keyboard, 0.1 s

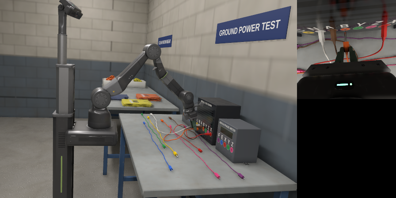R 340 459 1618, 33 94 6, 19 0 -98, 17. Base. Camera 1370, 1 17 99, 100 -7 0

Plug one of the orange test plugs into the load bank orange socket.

> d3 x17
